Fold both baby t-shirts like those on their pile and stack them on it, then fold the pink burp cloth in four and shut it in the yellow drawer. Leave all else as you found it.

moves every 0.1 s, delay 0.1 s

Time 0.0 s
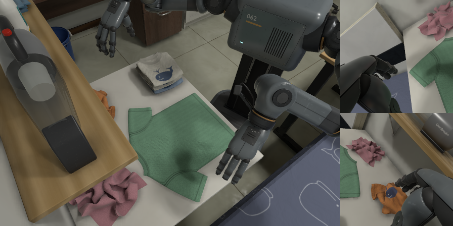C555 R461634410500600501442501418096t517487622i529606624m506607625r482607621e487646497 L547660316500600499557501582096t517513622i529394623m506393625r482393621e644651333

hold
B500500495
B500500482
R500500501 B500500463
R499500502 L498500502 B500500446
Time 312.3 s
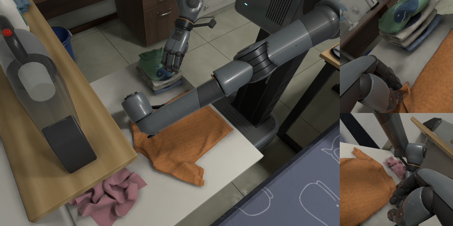C555 R507657404490598482455479413009t517534623i525559625m506559624r486560621e494566503 L475688375500600500527500404000t517456621i525442624m506443623r487445621e560617367

L504496496505498501500
L504493495506498502500
L504489495507498502500t502491497
L505487495508497502500
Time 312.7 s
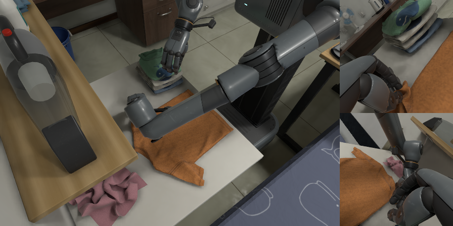C555 R507658403490598482455479413009t517534623i525559625m506559624r486560621e494566503 L476686373498600507529508405000t517456621i525442624m506443623r487445621e562613360

L505488494509497503500
L506490492509497503500i499509497r500501500
L507491492509496503500m500504499
L507491492509496503500t502491496
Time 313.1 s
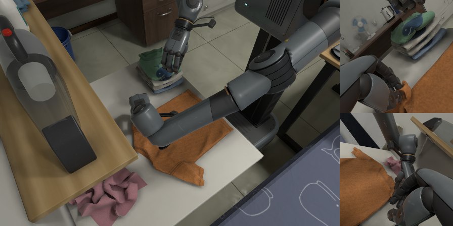C555 R507657403490598482455479413009t517534623i525559625m506559624r486560621e494566503 L478681371494598518532519407000t517456621i525442624m506442624r487446621e566610352

L508492491509496504500
L508493491509497504500t502490496
L507494491509497503500
L507495492508497503500
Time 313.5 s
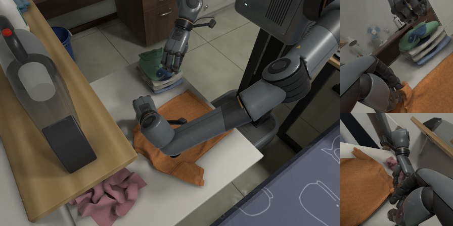C555 R507657403490598482455479413009t517534623i525559625m506559624r486560621e494566503 L481677367486594532536535413000t517456621i524442624m506443624r487446621e573610345

L507496492507497503500
L507497492507497503500
L505497493506498502500
L503499496503499501500
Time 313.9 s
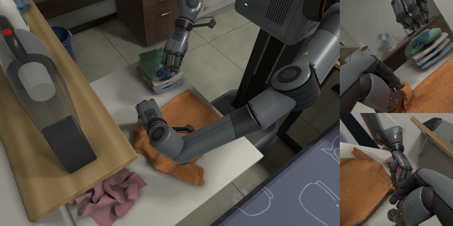C555 R507657403490598482455479413009t517534623i525559625m506559624r486560621e494566503 L484676364481589541538545419000t517456621i524442624m506443624r487446621e578612341

hold
hold
hold
hold
hold
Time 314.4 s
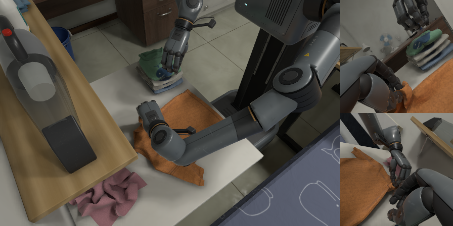C555 R507657403490598482455479413009t517534623i525559625m506559624r486560621e494566503 L485675364480588543538547420000t517456621i524442624m506443624r487446621e579613340

L502497497502499501500
L504494495505499502500
L506493493506499503500
L506495491507498504500
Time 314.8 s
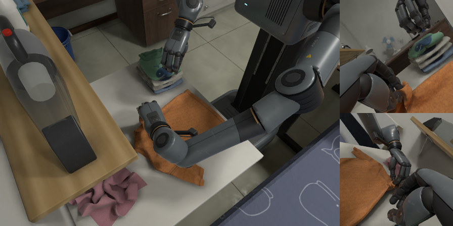C555 R507657403490598482455479413009t517534623i525559625m506559624r486560621e494566503 L486674362478586546537551423000t517456621i524442624m506443624r487446621e580613339

L506496490508498504500
L508498490508498503500
L508499489507498504500
L509502489507498504500
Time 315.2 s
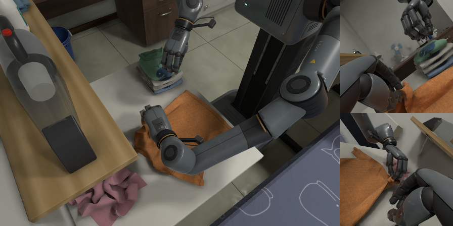C555 R507657403490598482455479413009t517534623i525559625m506559624r486560621e494566503 L488672358472579555536562430000t517456621i524442624m506443624r487446621e584616338

L509503488507497504500
L510505488507497503500
L510506489506498503500
L509506491505498503500
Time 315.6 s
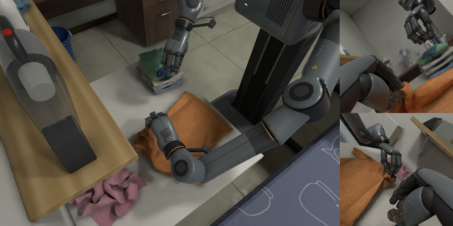C555 R507657403490598482455479413009t517534623i525559625m506559624r486560621e494566503 L492673353465571561535570438000t517456621i524442624m506443624r487446621e587621337

L505504494
hold
hold
hold
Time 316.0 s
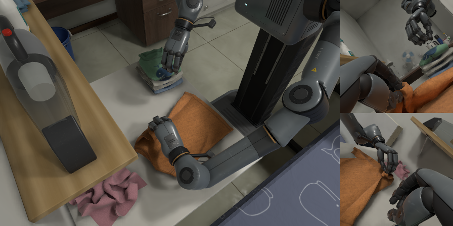C555 R507657403490598482455479413009t517534623i525559625m506559624r486560621e494566503 L494675351463568563535573441000t517456621i524442624m506443624r487446621e589624338

hold
hold
hold
hold
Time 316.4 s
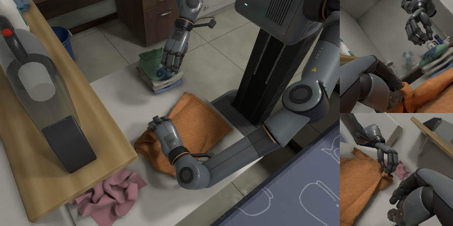C555 R507657403490598482455479413009t517534623i525559625m506559624r486560621e494566503 L494675351463568563535573441000t517456621i524442624m506443624r487446621e589624338

hold
R500500498500497500500t500499500i500501500m500501500
R501500497501494500500t500498500i500502500m500502500r500502500 L500499500
R501500496501492500500e500503504 L500499501
R501500495501492499500t500498500i500502500m500502500r500502500e500505504 L500499501
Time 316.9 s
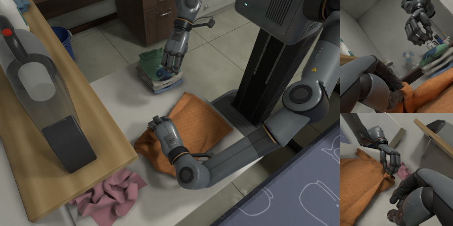C555 R507658403491598482460480411011t517533623i525561624m506561624r486561621e494566503 L494674351463568563535573441000t517456621i524442624m506443624r487446621e589624338

R500500495501491499500 L500499501
R500500495501490499500t500497500i500502500m500502500r500502500 L500498500
R500500495501490500500t500498500
R501501495501490500500t500497500i500503500m500503500r500503500 L500499500
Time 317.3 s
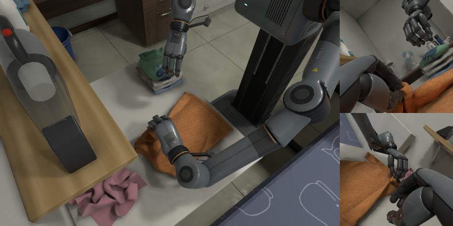C555 R508658400494598483472482406016t517531623i525563624m506563624r486563621e494567504 L494674352463568563535573441000t517456621i524442624m506443624r487446621e589623337

R501501494501489500500m500502500 L499498500
R501502494501488500500t500497500i500503500m500503500r500503500 L499498500
R501502495501488499500 L500498501
R500503495501488499500t500497500i500503500m500503500r500503500
